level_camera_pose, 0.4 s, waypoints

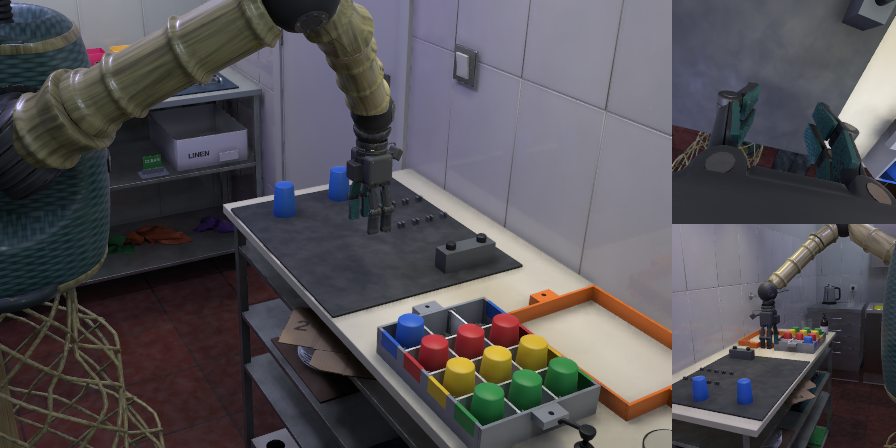R 77 717 1509, 0 100 -1, 46 -1 -89, 67. Base. Camera 841, 0 44 90, 100 -1 0
R519679627500600499546499411067 B500500500

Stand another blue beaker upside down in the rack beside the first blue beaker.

R497679658500600500546500411067
